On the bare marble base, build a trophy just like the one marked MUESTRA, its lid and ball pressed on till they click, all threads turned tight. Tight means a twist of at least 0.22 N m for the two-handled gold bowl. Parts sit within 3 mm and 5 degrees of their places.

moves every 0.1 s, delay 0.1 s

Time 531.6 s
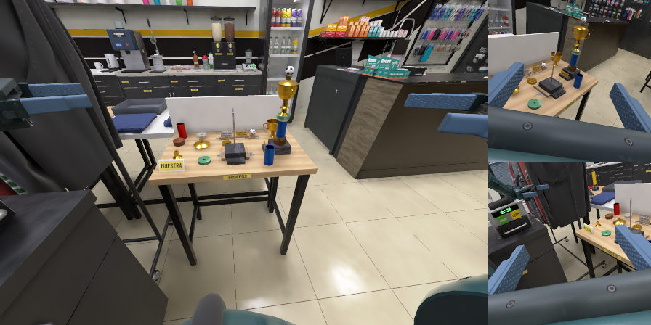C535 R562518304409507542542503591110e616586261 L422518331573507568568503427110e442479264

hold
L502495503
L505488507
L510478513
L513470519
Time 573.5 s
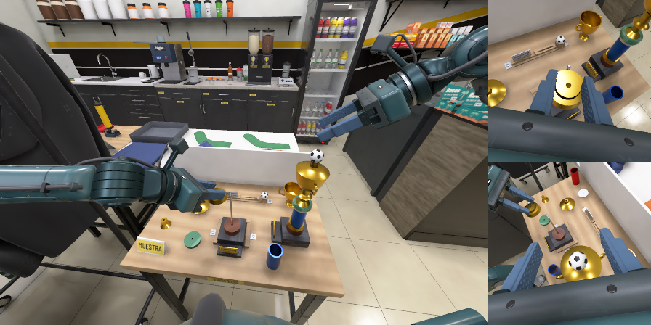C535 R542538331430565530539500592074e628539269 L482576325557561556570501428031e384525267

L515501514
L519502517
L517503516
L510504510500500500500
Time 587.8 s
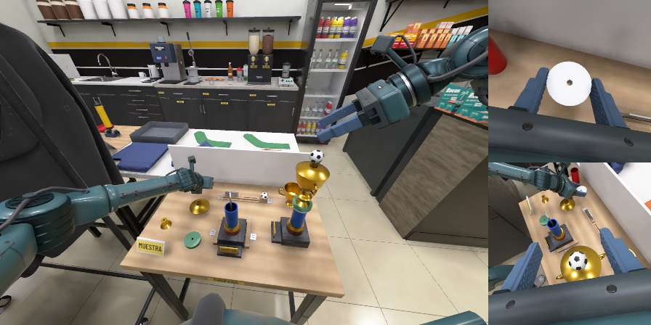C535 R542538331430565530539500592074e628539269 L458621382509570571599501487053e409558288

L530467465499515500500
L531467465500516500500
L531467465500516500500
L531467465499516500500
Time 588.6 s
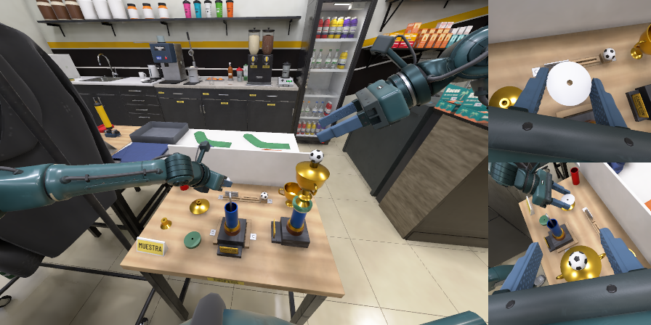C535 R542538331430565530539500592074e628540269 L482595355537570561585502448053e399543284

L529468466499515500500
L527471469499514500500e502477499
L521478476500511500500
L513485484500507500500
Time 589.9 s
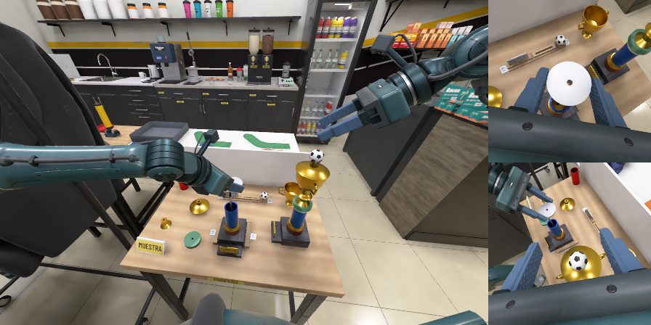C535 R542538331430565530539500592074e628539269 L492579334550570551570501429053e395531280

L498508498
L499509500
L500512500500501500500
L500521500
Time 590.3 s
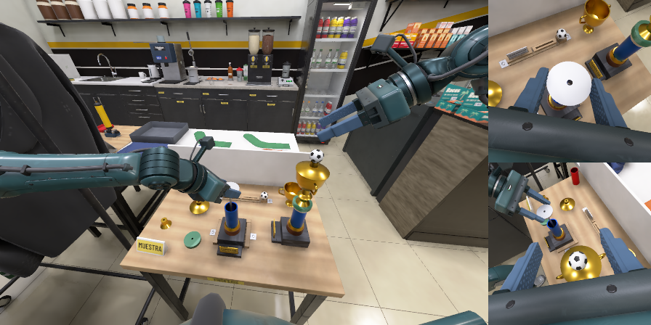C535 R542538331430565530539500592074e627539269 L490583332550570550570501429053e393533279

L500530500
L500532500
L500528499
L500520499
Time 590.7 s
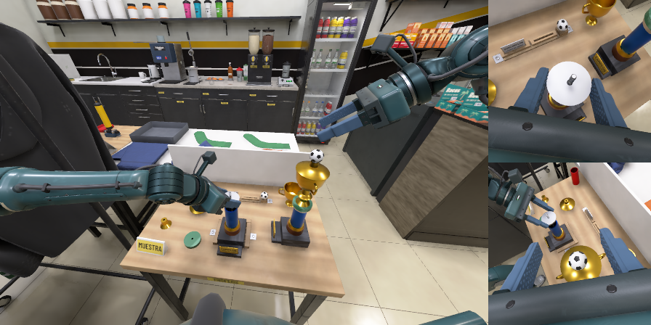C535 R542538331430565530539500592074e628539269 L490594332550570550569501428053e394540280

L500513500500500500515
L500506500
hold
hold
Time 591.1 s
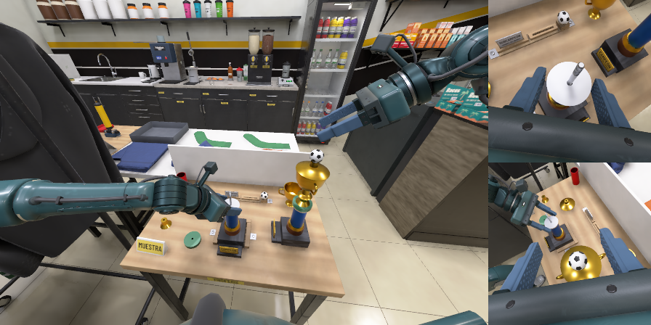C535 R542538331430565530539500592074e627539269 L490600332550570550569501428063e394544280

L500500500
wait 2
L495492496
L489485490500499500503
L480485486500495500500
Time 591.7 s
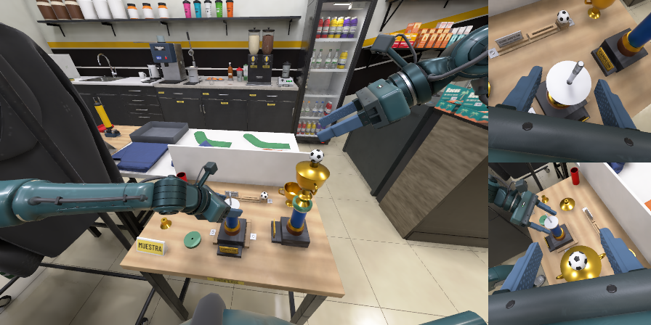C535 R542538331430565530539500592074e627539269 L489599331550571550569501428068e393543279

L474493485501490500500
L468512488502483499500
L465530490502477499506
L465540492502474499500
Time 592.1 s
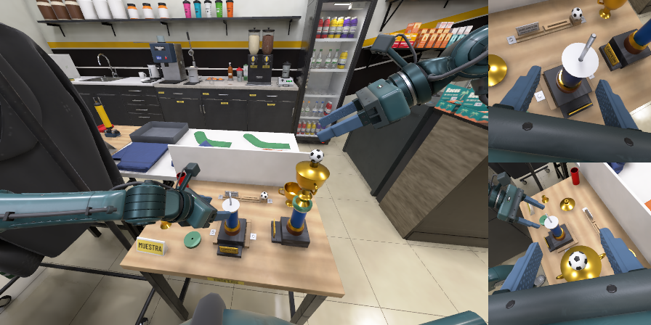C535 R542538331430565530539500592074e627539269 L479597326543569558579502439071e385544272

L465541492502473499503
L464541492502473499500
L464541492502473499500
L470539496502478499500
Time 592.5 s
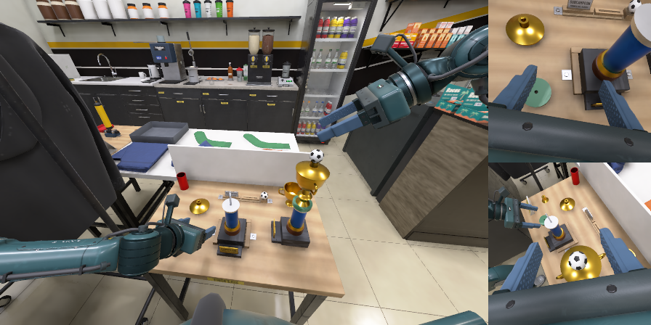C535 R542538331430565530539500592074e627539269 L464614322520567572596501472080e382561265

L477536500502483500500
L487528505501490500500
L495519507500496500503
L499509505
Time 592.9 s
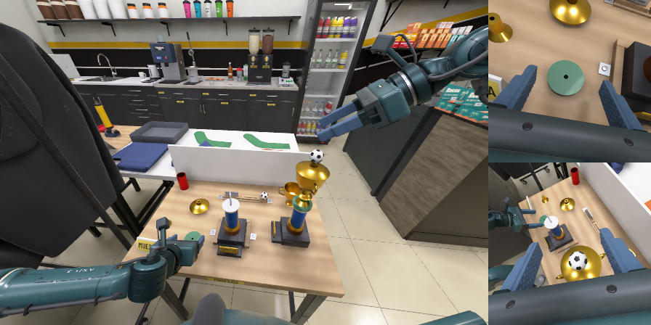C535 R542538331430565530539500592074e628539269 L454628322501565576600501498080e384571261

hold
hold
hold
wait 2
L500505503
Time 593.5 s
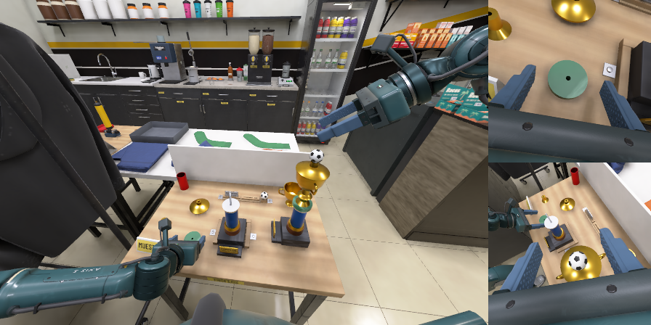C535 R542538331430565530539500592074e627539269 L453631323501565576600501498083e385572262

L500510506
L500511507
L500510507
L500509506
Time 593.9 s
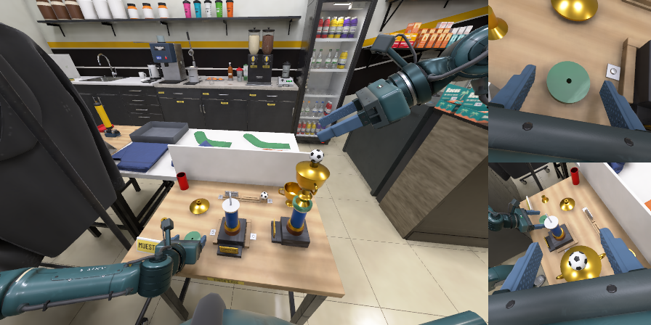C535 R542538331430565530539500592074e627539269 L453634325501565576600501498083e386573262

L500508504
hold
L501501501
hold
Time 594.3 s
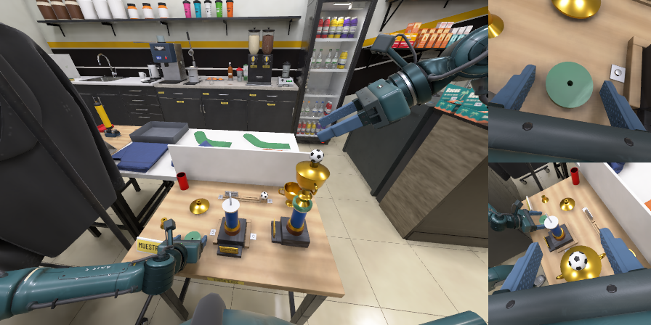C535 R542538331430565530539500592074e628539269 L453637327501565576600501498083e387575263

L500500501500500500463
hold
hold
hold
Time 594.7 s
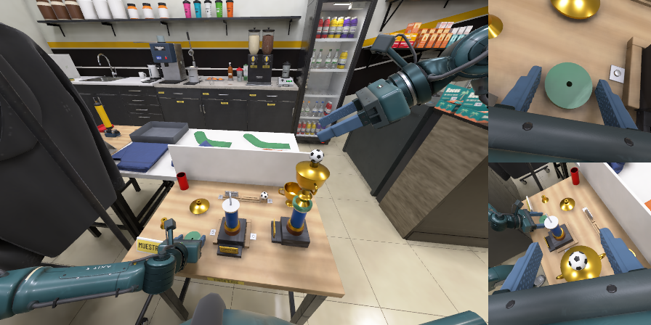C535 R542538331430565530539500592074e627539269 L454637327501565576600501498065e387575263

hold
hold
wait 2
L501489500
L502478499500502500500
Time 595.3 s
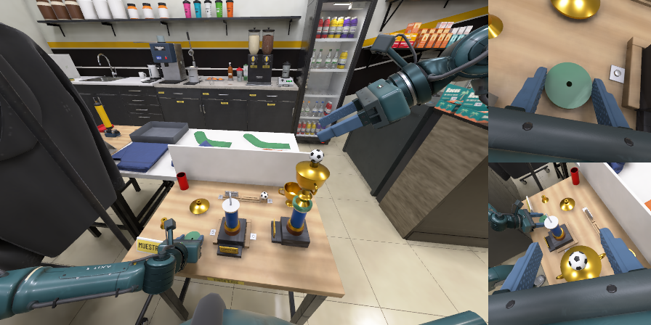C535 R542538331430565530539500592074e627539269 L453637327501565576600501498057e387575263

L508466499501507500500
L514460499501512500500
L522454499500517500500e492469506
L525452499500520500500e493464507
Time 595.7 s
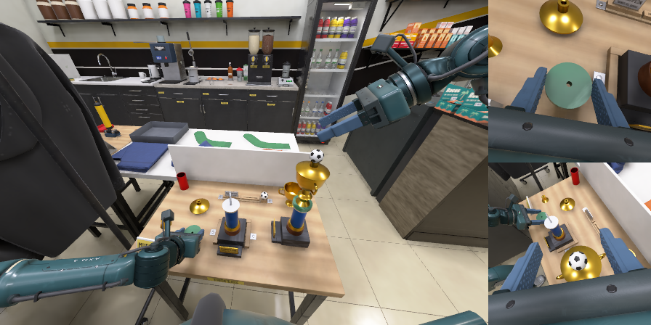C535 R542538331430565530539500592074e628539269 L457624327508565576599501489057e384568264

L527451498500522500500
L527451497500522500500
L527451497500522500500
L527452497500522500500
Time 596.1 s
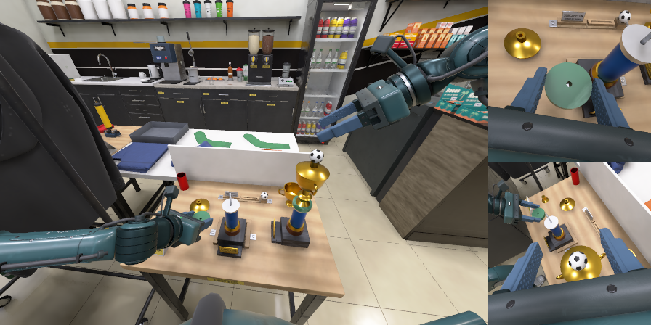C535 R542538331430565530539500592074e628539269 L468604326530565570592501460057e382553266

L525455497500520500500
L522459497500519500500
L517469497500514499500
L511479498500509499500
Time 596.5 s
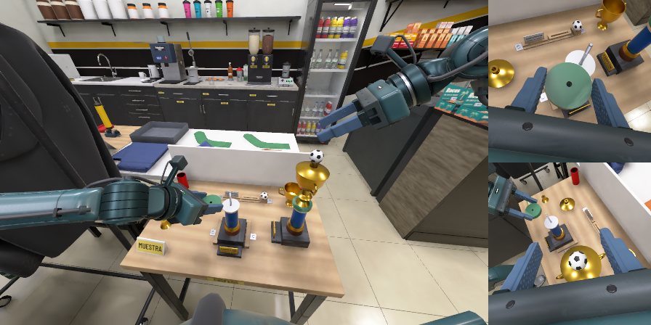C535 R542538331430565530539500592074e628539269 L478585325549565558576502435057e382537268

L505490499500505500500
hold
hold
hold
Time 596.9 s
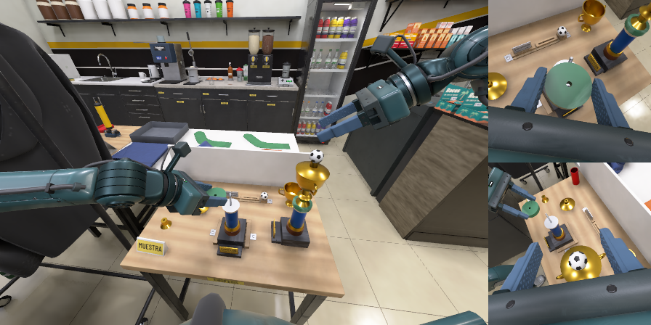C535 R542538331430565530539500592074e628539269 L481580324554565553569501428057e383533268

L500500500
L502500501
L508500508
L515501515
L520502518
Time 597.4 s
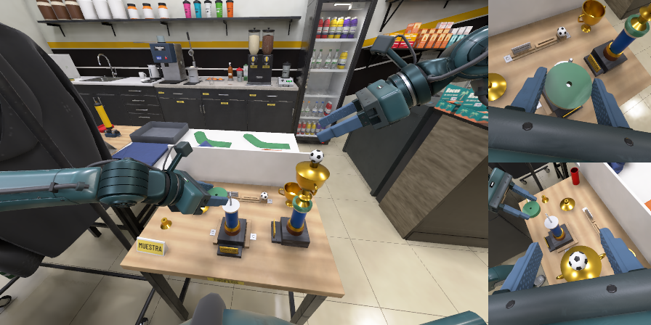C535 R542538331430565530539500592074e628540269 L483580325554565553569501428057e384533270

L519502517
L512503512
L505505506
L501507501
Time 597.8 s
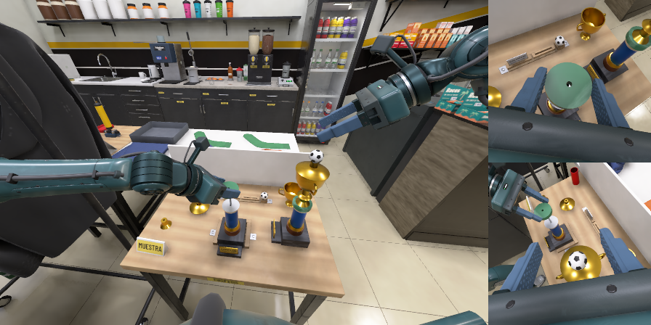C535 R542538331430565530539500592074e627539269 L490581332554565553569501428057e391533277

L500508500
L500514500
L500521500
L500525500
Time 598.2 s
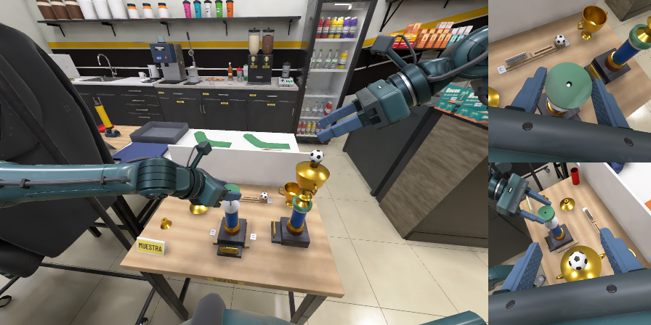C535 R542538331430565530539500592074e627539269 L490585333554565553569501428057e392536278

L500525499
L500519499
L500513500500500500516
L500506500
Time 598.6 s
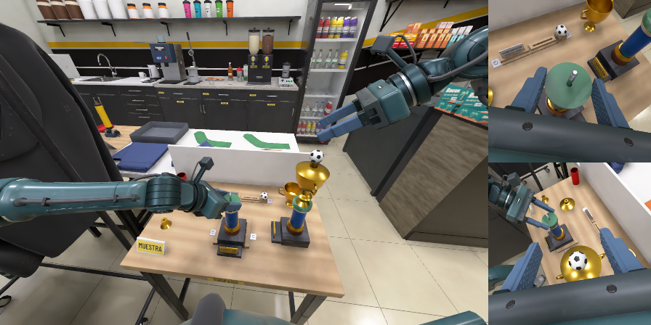C535 R542538331430565530539500592074e628539269 L490595332554565553569502428057e392543278

hold
hold
hold
hold
L495493495
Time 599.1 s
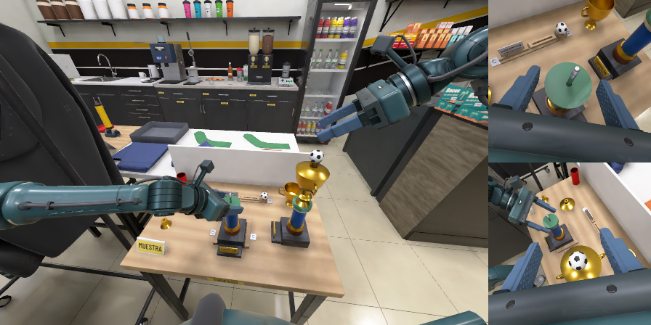C535 R542538331430565530539500592074e628539269 L490596332554565553569502428073e392544279

L488486491500499500500
L478483489499496500497
L470487490498491500500
L460500497498484500496
